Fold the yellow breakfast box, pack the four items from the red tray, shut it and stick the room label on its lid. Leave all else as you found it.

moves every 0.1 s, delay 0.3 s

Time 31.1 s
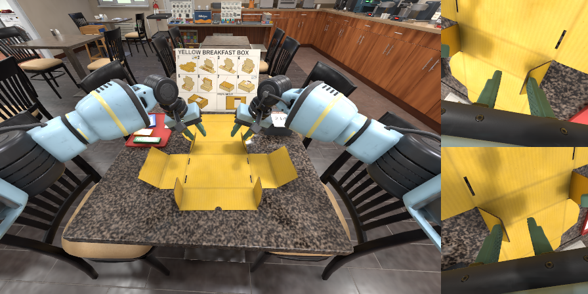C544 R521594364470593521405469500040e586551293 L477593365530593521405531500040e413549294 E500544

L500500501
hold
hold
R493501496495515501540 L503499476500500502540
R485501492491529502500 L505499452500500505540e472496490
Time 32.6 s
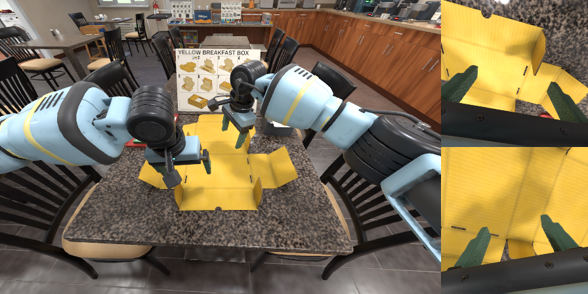C544 R508593355484599506465489593080e568549296 L478589311507597521400507500110e400544289 E500544

R485539496497510501500 L508528491
R494534498 L503522501
R499520500 L501513504
R501507500
hold
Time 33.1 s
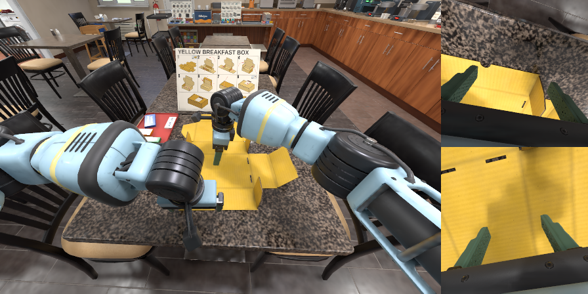C544 R496612351483599500500500600080e558559295 L485603298500598521400500500110e408551292 E500544

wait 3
L500500501
hold
hold
R501507500 L501500506
R501508500 L501499512
L501493514502500500500
L501487514505500500500
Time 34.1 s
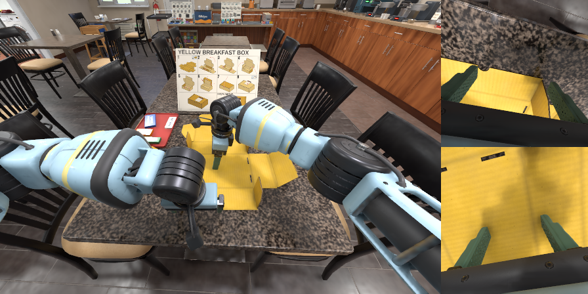C544 R496614351483598500500500600080e558559295 L485605299500598520400500500110e408552292 E500544

L501485518506500500500e500488501
L500486521507500500500e501486501
L500487524507501500500e499490500
L500491525507501500500e499494500
L500494526507501500500
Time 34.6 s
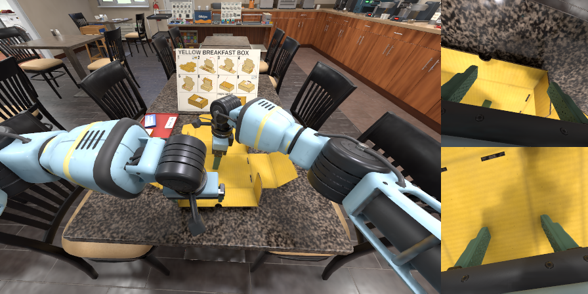C544 R496615351483598500500500600080e557559295 L485600307500596526400500499110e408548293 E500544

L500497520506501500500
L502501495
L504505468499501500500
L507508458
L512510461498501500500e514505505
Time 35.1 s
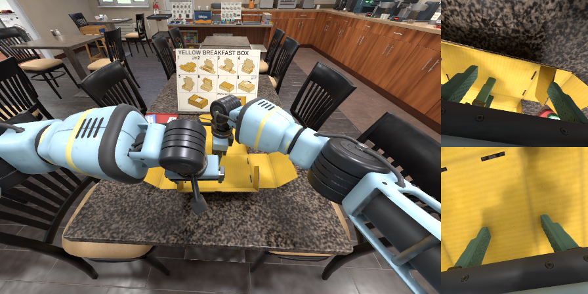C544 R496615351483598500500501600080e557559295 L485596316499593537400500499110e409546293 E500544

L521515473
L530520486
L534523493
L532522497
L527520504
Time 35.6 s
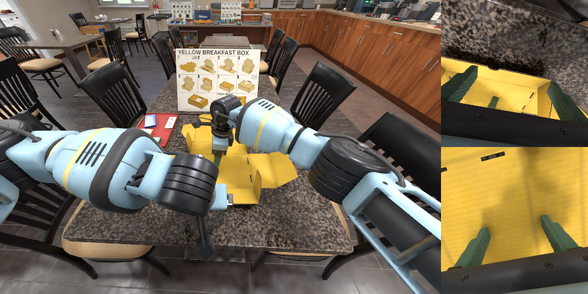C544 R496615351483599500500501600080e557559295 L493602298500594534400500500110e420551296 E500544

L522518510e519507501
L513509513
L504499514
L500489514504500499500
L499482515508500499500
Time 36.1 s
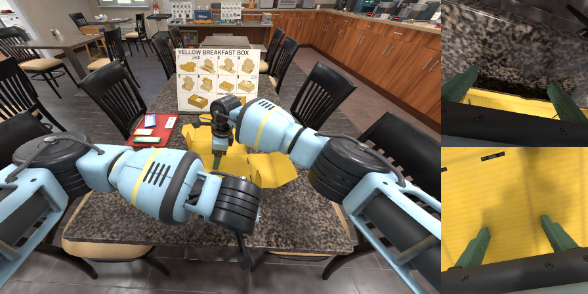C544 R496614351483598500500501600080e557559295 L508613299499594534400499500110e433556297 E500544

L500480518511500500500
L500482522511500500500
L500485523513500500500
L499488524515500500500e500487501
L499491523515500500500
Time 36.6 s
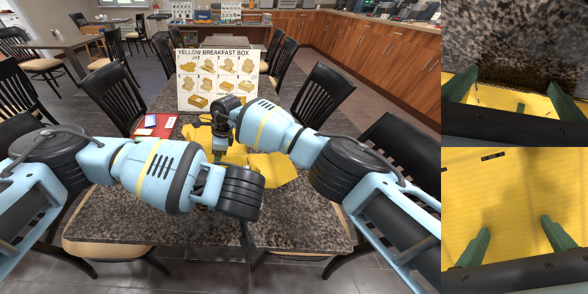C544 R496615351483598500500500600080e557559295 L508605307500589545400500500110e433551297 E500544

L500492522514500500500
L500490516509500500500
L499488510503500500500
L499490509493500500500
L500496509485500500500
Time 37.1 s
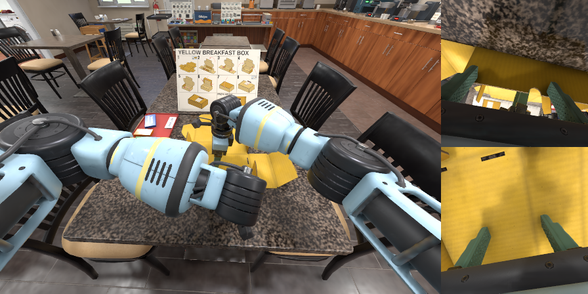C544 R496615351483598500500500600080e557559295 L508599318500576565400500500110e433546298 E500544

L500503508488500500500
R501505500 L500509505
R501487500 L499510502
R501466501
R502452503
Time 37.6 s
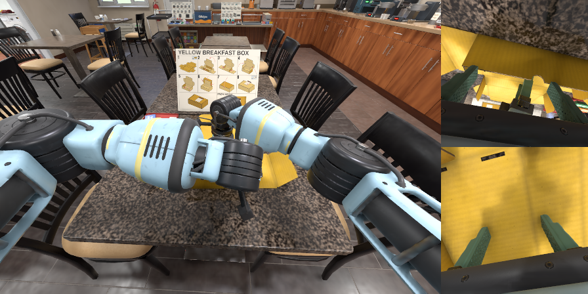C544 R496615351483599500500500600080e557559295 L508596322500584555400500500110e431545298 E500544

R505454503501500500500
R518469510502500497500
R531485518504500495500
R541496523505501494500
R545500525505501493500
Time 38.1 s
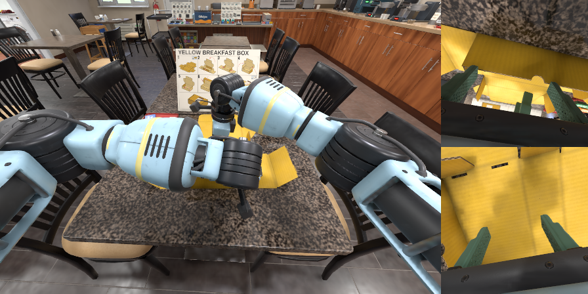C544 R498595352483599501500499600080e561549297 L508596322500583555400500500110e431545298 E500544

R546502526505500493500
R543504524505500493500
R532513517504501494500
R519523510503501497500
R509531504
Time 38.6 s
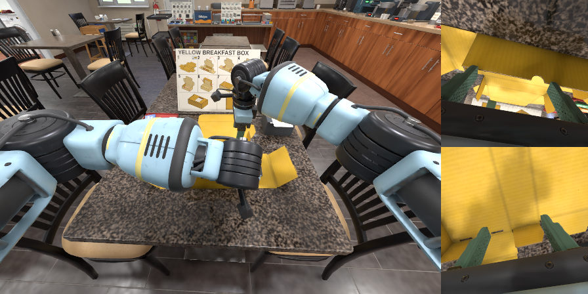C544 R521594364496599511500489599080e569546297 L508596322500583555400500500110e431545298 E500544

R503533500500500499500
R499522499
R499508500
hold
hold
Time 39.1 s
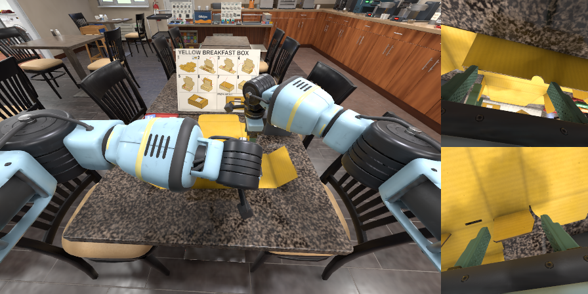C544 R528607367500599514500486599080e571552296 L508596322500583555400500500110e431545298 E500544

hold
hold
R500501502
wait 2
R500501501
hold
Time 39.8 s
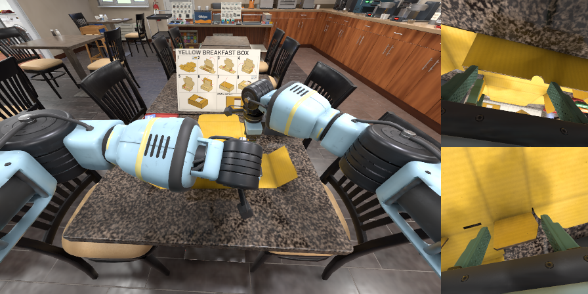C544 R529608367500599514500486599080e571552296 L508596322500583555400500500110e431545298 E500544

hold
R501502498
R501500495
R501494492499500500500
R501488490497500500500
R500484487495500500500
R499484483495500500500
R499487479494500500500
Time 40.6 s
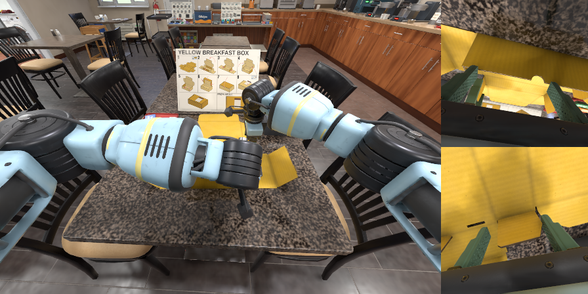C544 R529606365500599513500487599081e575551296 L508596322500583555400500500110e431545298 E500544

R500490476493500500500
R500497473492499500500
R500502473492499500500
R499506472492500500500
R499510472492500500500
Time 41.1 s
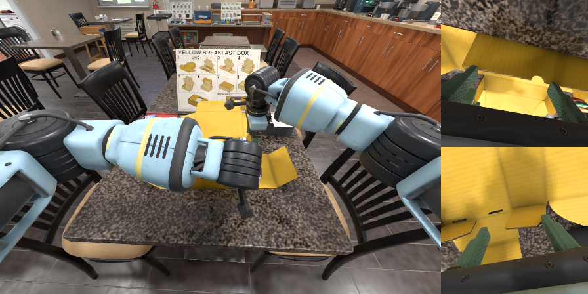C544 R529596356500600507501493600081e581548295 L508596322500583555400500501110e431545298 E500544

R500514474492500499500
R500517478492500499500
R499517487
R499516495
R499518499498499500500
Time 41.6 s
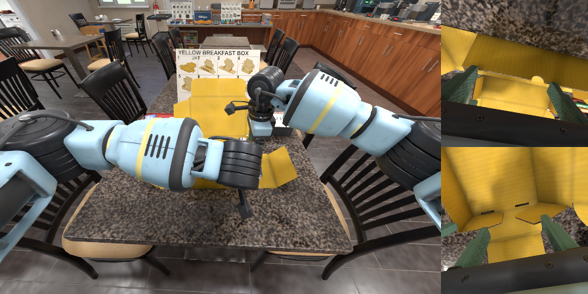C544 R528595343500600500500500600080e587550294 L508596322500583555400500500110e431546298 E500544

R500520500501499500500
R501520500
hold
hold
R501505502
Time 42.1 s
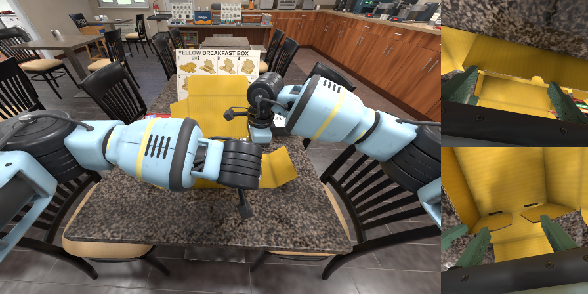C544 R527596340500600504500496600079e589551293 L508596322500583555400500500110e431546298 E500544

R501494505
R500491515497500500500
R500493525
R499498532500499500500
R500501533501499500500
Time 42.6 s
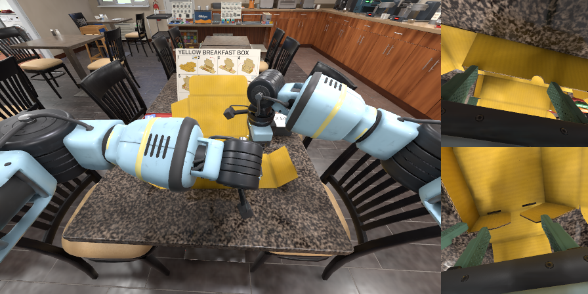C544 R528594342500600502500498600080e587549293 L508596322500583555400500500110e431545297 E500544

R500503522
hold
hold
hold
hold
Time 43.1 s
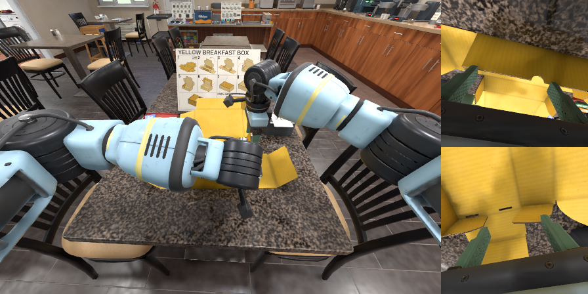C544 R528593354500600502499498600080e578547295 L508596322500583555400500500110e431545298 E500544

R501502513504500500500
R502504523507501500500
R501511521505501500500
R500518514
R500521509
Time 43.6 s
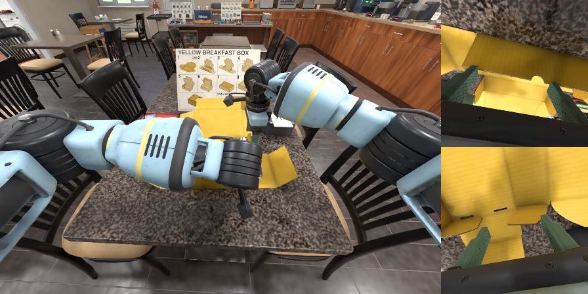C544 R528594359500600508500492600080e576547296 L508596322500583555400500500110e431545298 E500544

R500519504
R500511498
R500503493499500500500
R500495489498500500500
R500491486497500500500
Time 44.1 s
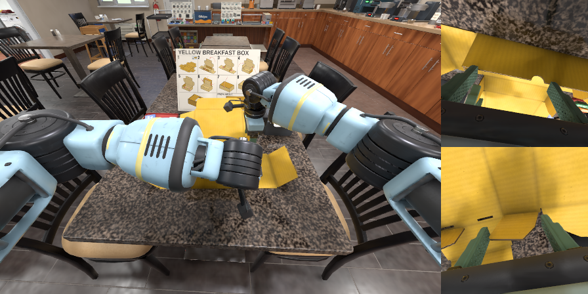C544 R528602362500600509500491600080e574550296 L508596322500583555400500500110e431545298 E500544

R500491483496500500500
R500492481495500500500
R500495480494500500500
R500498479494500500500
R499501478495500500500
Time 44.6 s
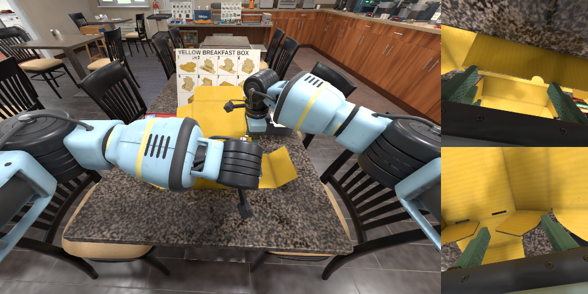C544 R528598354500600505500495600080e579549295 L508596322500583555400500500110e431545298 E500544

R499504478495500500500
R500506478495500500500
R500508480496500500500
R498507487497500500500
R498506494
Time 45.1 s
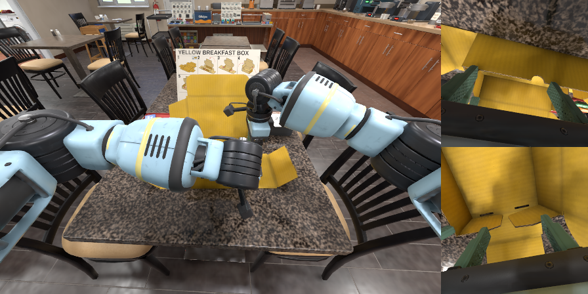C544 R528597343500600498500502600080e585550294 L508596322500583555400500501110e431545298 E500544

R498508499501500500500
R499510500503499500500
R499509500502499500500
R500509500
hold
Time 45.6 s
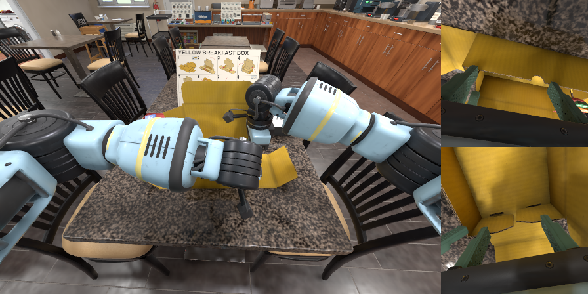C544 R527598340500600500500500600080e588552293 L508596322500583556400500500110e431546298 E500544

hold
R500509500500500500488 L494494495497500500460e494492500
L485481492496500499460e484486498
L467480500494500496460e459490494
R500509501500500500500 L449491508490501495460e438498487
L440497512487502494460e430504479
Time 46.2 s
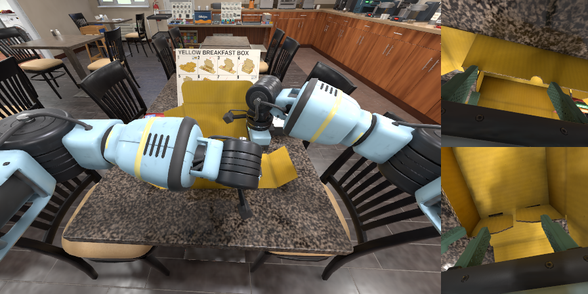C544 R527598339500600500500500600073e588551292 L506593320500584554400500501099e428542297 E500544

L439496514487503494471e435503474
L440497513488503494500e443503471
L440497513488502494500e450503469
L440500515488502494500e459504470
L442505517488502494500e469506474
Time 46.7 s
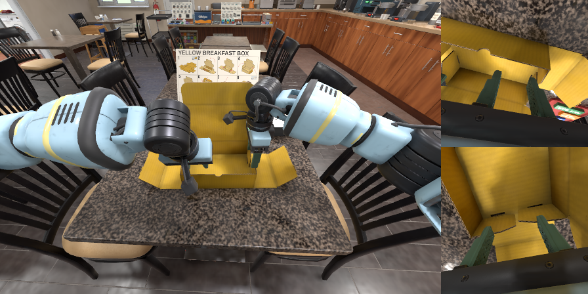C544 R527598339500600499500501600068e588552293 L478588325511593536401510503034e394543286 E500544

L444510520488502495500e478507480
L447515522488502496500e488507488
L449517523488502496500e495507495
L452519522489502496500
L466526516492501497500
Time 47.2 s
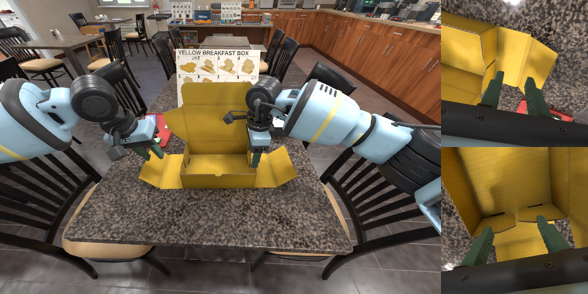C544 R527599339500600500500500600068e588552293 L446590334522596514402522503034e378546273 E500544

L483531510496501497500
L495536504498500498500
L500535501500500498500
L501523501
hold
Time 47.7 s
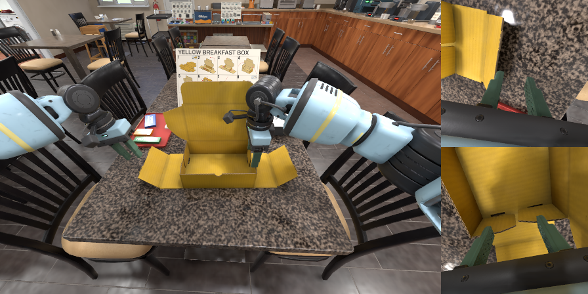C544 R527598339500600499500501600068e588551293 L427603343530595499405530502034e379553274 E500544

L501501501
hold
hold
hold
hold
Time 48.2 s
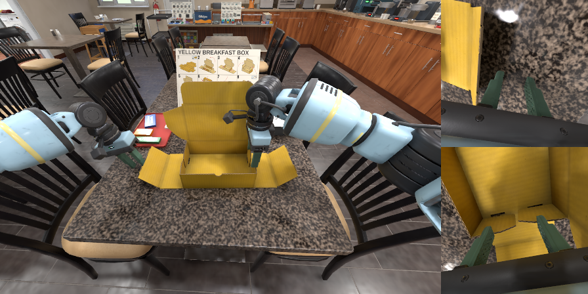C544 R527598339500600499500501600068e588551293 L428611343531595499405531502034e379555273 E500544

L500501501
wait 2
L520502495499498500500e503498503
L538502491499497499500e505500504
L535499494500498496500e504502503
L522496498500499492500
L515489501500500485500
L515483501500500480500
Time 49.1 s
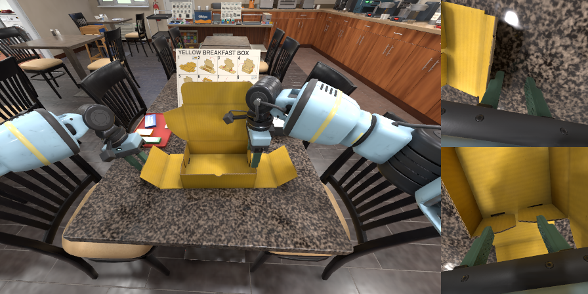C544 R527598339500600499500501600068e587552293 L438612340532595500405532500034e381556275 E500544

L518480501500500481500
L523479501500500485500
L526480501500500490500
L528483502500500494500
L530486502500500497500e509496509
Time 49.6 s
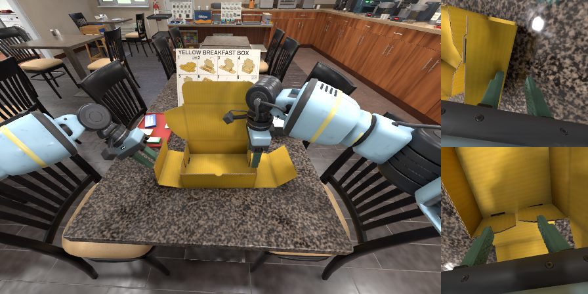C544 R527598339500600499500501600069e588552293 L447603340558582500418558499033e379559273 E500544

L531489501e511493512
L532494501
L530500501
L522505501500500502500
L513509501501500505500
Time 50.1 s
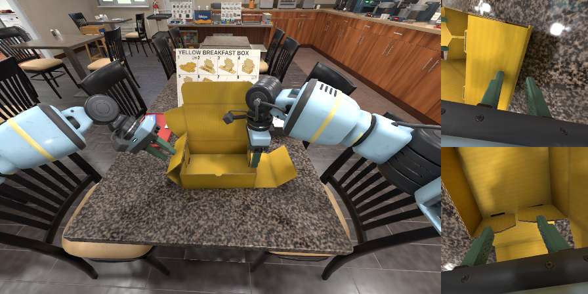C544 R527598339500600500500500600068e588552293 L463595340564577500423564499034e385557278 E500544

L507512503505497514500
L504513505509495522500
L502511506511494522500
L500511506512495519500
L499510506512495517500
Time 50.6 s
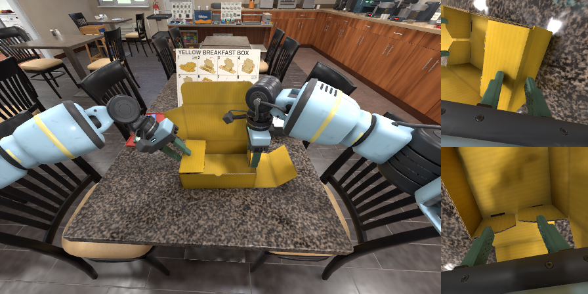C544 R527598339500600500500500600068e588552293 L472598341552585506415552500034e391554283 E500544

L499509506511496516500
L499509507512497515500e511491507
L498510506512498514500e511491507
L497509506512498513500e511497506
L497509506512498512500e512501506
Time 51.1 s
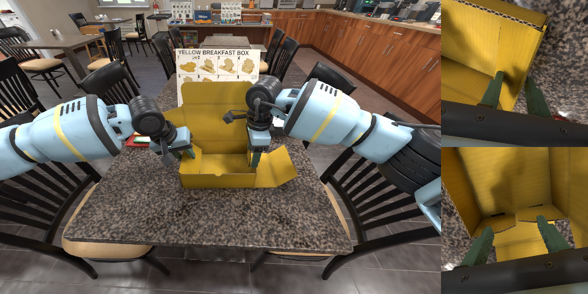C544 R527598339500600499500501600068e588552293 L473602343521593530403522500034e396549287 E500544

L495510507514498510500e506503503
L493512506514499507500e500506500
L494509504509500503500
L495506503
hold
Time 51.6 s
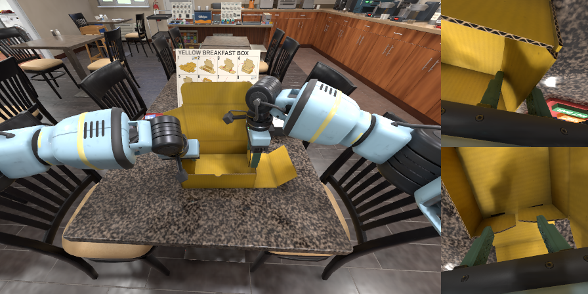C544 R527598339500600499500501600068e587552293 L472606346501585553400502499034e400549289 E500544

hold
hold
hold
hold
L495507502500499504486
